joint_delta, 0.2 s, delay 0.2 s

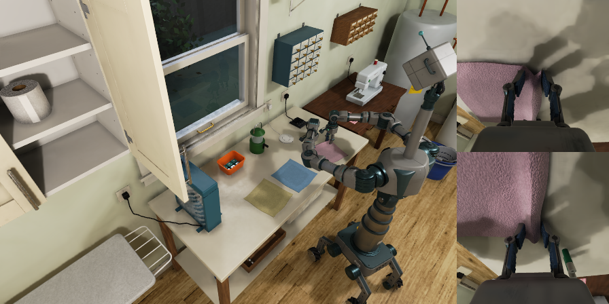R joints 92 16 -94 65 -88 87 -42, 598 -79 16, -5 0 -100, 100 1 -5, 33. L joints 80 17 -71 67 73 -99 -43, 596 97 16, -5 0 -100, 100 0 -5, 37. Torso joints 295. Base. Camera -581 1272 1421, 68 -31 -67, -44 -90 -3

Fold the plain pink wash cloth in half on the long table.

R499516501534506504523483 L493511502531508485520486
